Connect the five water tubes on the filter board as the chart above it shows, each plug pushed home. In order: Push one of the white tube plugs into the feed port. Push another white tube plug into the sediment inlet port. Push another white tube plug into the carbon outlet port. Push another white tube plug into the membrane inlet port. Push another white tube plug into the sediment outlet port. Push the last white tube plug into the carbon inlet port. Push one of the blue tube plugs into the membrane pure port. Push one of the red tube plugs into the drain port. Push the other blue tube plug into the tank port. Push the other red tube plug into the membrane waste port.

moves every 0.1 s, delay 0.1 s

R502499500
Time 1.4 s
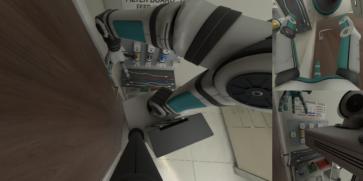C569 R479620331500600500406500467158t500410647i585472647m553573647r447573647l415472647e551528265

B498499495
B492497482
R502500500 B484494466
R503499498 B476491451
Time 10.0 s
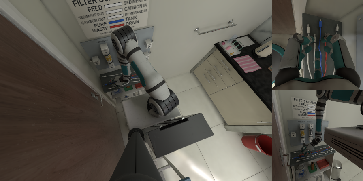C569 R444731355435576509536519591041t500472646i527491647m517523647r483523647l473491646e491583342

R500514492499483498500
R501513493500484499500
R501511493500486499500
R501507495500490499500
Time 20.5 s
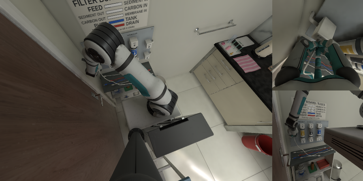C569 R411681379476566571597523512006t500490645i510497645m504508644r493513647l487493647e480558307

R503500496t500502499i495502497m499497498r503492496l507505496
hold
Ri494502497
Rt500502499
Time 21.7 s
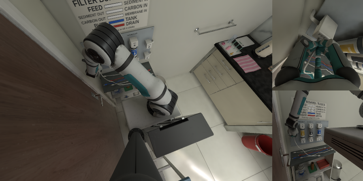C569 R411682378475566571596524512010t500487645i513496645m507509644r493513646l487495646e480558306

Ri513496501m508512502r489511501l486496501
Rl492498501
Rr498502501l497499501
R502498499
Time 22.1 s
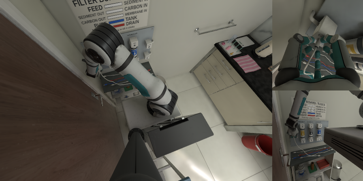C569 R411682378475566571596524512041t500472647i527491646m516523646r483524646l473491646e480558306

R502493498r501499500
R503487496
R503485493
R504485491
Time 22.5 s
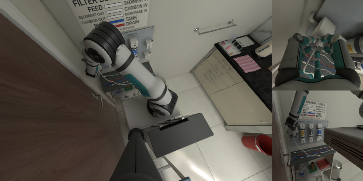C569 R411680377475566571596524512041t500472647i527491646m516523646r483523647l473491647e481556305

R505484488
R509484485500502500500
R517487484498507500500
R525493485496512501500
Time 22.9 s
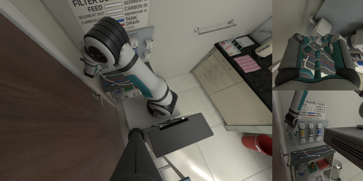C569 R413673373476566571597524511041t500472647i527491646m516523646r483523647l473491647e485551301

R529502489495515502500
R530510494494517502500
R529517497495518501500
R528522497495519501500
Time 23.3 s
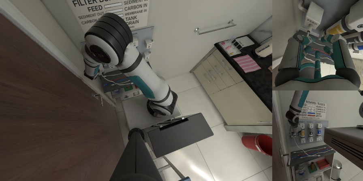C569 R425674368489570570596526489041t500472647i527491646m516523646r483523647l473491647e488548299

R527526497496519501500
R526529498496518500500
R527532498496518500500
R526534498496518501500
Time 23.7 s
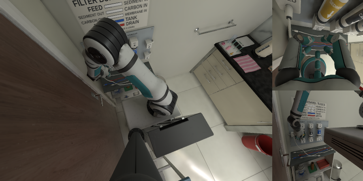C569 R437686367507575566589525461041t500472647i527491646m516523646r483523647l473491647e483553302

R526533498497518501500
R526533497497519501500
R526532497497519501500
R526531497497518501500
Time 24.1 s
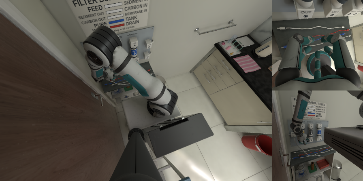C569 R448701366524578558574524437041t500472647i527491646m516523646r483523647l473491647e477562308

R526530496497518501500
R526530496497518501500
R526530497497518501500
R527529497497518501500
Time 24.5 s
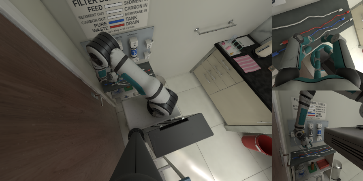C569 R459715365537581546554521418041t500472647i527491646m516523646r483523647l473491647e474571314

R527529496497518501500
R527528496497518502500
R525527497498517502500
R522524497498515502500
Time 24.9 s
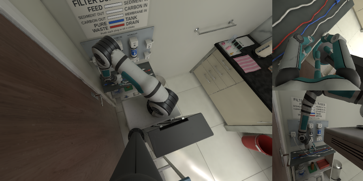C569 R471728363546583530529518406041t500472647i527491646m516523646r483523647l473491647e473581322

R515516497499510502500
R508507499500505501500
R504501499500502500500
hold
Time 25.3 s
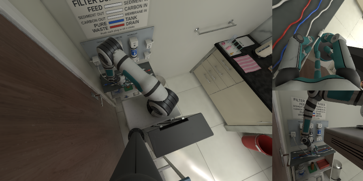C569 R477736362549585521513517402041t500472647i527491646m516523646r483523647l473491647e474587327

hold
hold
hold
R509503502500501500500t500503500i497501500m499497500r502497500l504501500
R516506504500502499500t500505500i496501500m498496500r503496500l505502500
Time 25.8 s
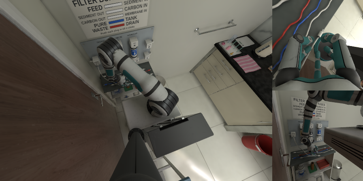C569 R479736363549585521512517402040t500472647i527491646m516523646r484523647l473491647e475587328

R520508505500502498500t500505500i496501500r503496500l505502500
R519508505500502498500t500501499i499500499m499499499r501499499l502501499
R516510504t500506497i491503496m494492496r506492496l510503496
R512510503501501500500t500501500i499500500m499499500r501499500l501500500
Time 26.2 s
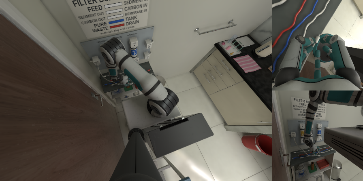C569 R485740365552583519510516402032t500476646i524492646m514519646r486519646l478493646e476590331

R508510501t500501500i498501499m499498499r501498499l503501499
R505509501t500507497i490503495m494492495r506491495l511503494
R504509501t500515492i480507489m488484489r512483488l520507488
R503509500t500512494i484505492m490487492r510487491l516505491
